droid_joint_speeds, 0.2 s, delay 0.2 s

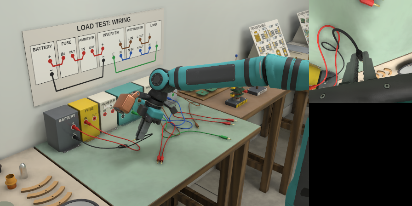R joints 4 -6 112 24 62 -65, 640 40 107, 26 34 -90, -79 61 1, 11. Camera 106 1005 742, 40 -82 -42, -90 -44 0

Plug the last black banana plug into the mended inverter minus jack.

[0.14, 0.10, -0.08, -0.44, -0.53, 1.28, 1.00]
